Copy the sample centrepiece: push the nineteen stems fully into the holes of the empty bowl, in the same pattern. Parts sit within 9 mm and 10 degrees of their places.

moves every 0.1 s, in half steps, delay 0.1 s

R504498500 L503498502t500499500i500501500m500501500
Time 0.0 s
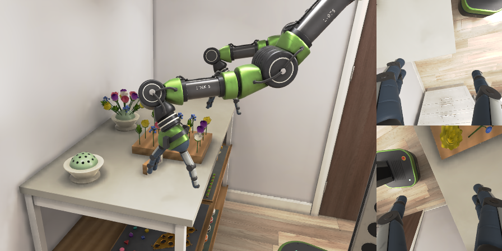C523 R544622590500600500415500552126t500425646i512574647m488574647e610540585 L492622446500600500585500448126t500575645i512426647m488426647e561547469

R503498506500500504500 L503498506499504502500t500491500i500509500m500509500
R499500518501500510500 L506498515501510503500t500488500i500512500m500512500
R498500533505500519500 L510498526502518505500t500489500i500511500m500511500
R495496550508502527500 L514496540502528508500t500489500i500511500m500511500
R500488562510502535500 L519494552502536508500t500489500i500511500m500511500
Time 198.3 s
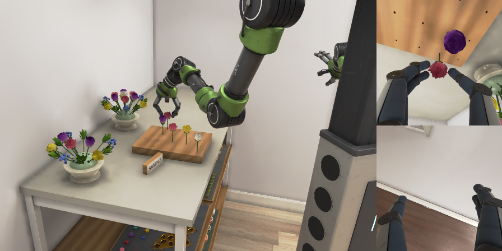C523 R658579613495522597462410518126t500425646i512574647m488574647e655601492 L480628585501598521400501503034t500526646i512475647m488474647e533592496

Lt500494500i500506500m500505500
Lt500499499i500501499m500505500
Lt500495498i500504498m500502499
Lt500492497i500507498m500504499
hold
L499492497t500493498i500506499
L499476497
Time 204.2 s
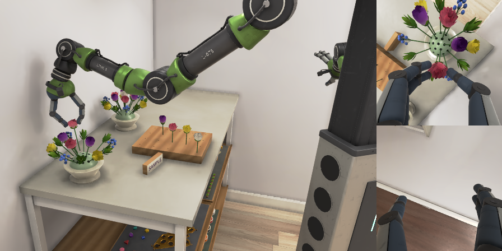C523 R658579613495522597461410518126t500425646i512574647m488574647e655601492 L402609507525596490406521473029t500523645i512477647m488477646e484568485

L509518491
L509520491
L509522491
L508516493
L507508495
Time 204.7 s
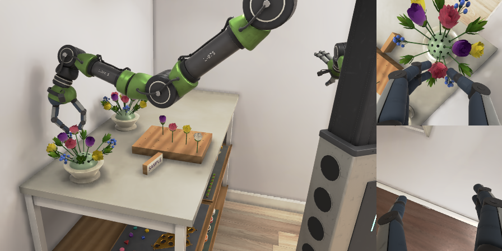C523 R658579613495522597461410518126t500425646i512574647m488574647e655601492 L403614505525596490406521473029t500523645i512477647m488477646e486571484

hold
hold
hold
hold
hold
hold
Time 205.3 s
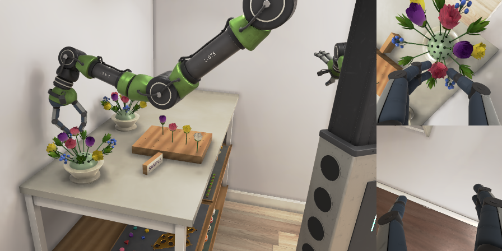C523 R658579613495522597461410518126t500425646i512574647m488574647e655601492 L404615505525596490406521473029t500523645i512477647m488477646e486571484

hold
hold
hold
hold
hold
hold
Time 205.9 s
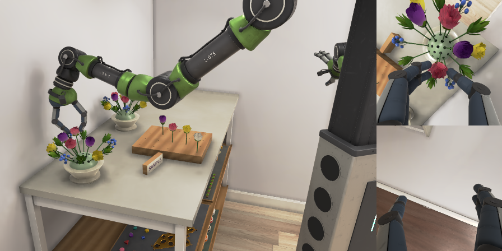C523 R658579613495522597461410518126t500425646i512574647m488574647e655601492 L404615505525596490406521473029t500523645i512477647m488477646e486571484

hold
hold
Lt500496499i500505499m500503499
Lt500499500i500501500m500501500
Lt500501500i500499500m500499500
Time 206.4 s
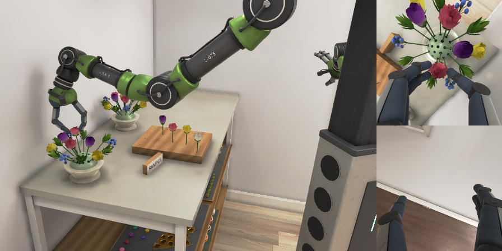C523 R658579613495522597461410518126t500425646i512574647m488574647e655601492 L404615505525596490406521473029t500523645i512477647m488477646e486571484

Lt500502500i500497500m500497500
Lt500503500i500496500m500496500
Lt500506500i500494500m500494500
Lt500507500i500494500m500494500
Lm500496500
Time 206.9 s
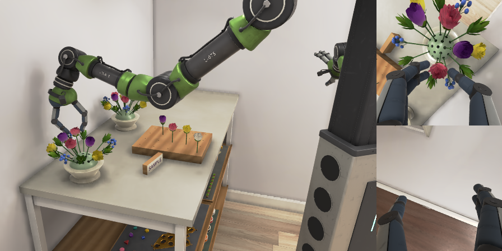C523 R658579613495522597461410518126t500425646i512574647m488574647e655601492 L404615505525596490406521473039t500528646i512472647m488472646e486571484

Li500498499
hold
L501494498
L497480501
L495462502
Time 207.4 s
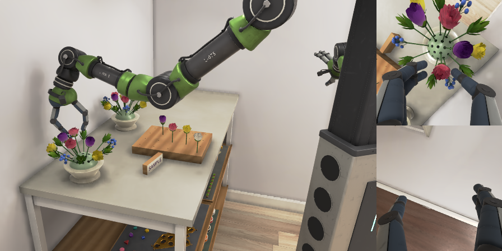C523 R658579613495522597461410518126t500425646i512574647m488574647e655601492 L404614505525596490406521473046t500532646i512469646m488469646e486570484

L495446504
L501442507
L518446512504500500500
L542458519506500501500
L572472526510500503500
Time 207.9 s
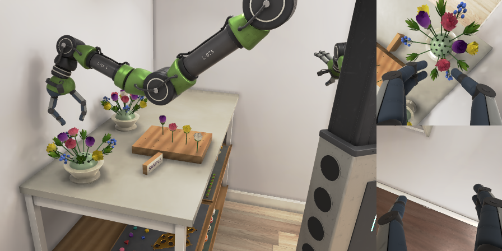C523 R658579613495522597461410518126t500425646i512574647m488574647e655601492 L404604507524597491406521474046t500532646i512469646m488469646e485569485

L595486535514500503500
L613498540516498504500
L621506542517498503500
L624512544517498503500
L624516544517500503500
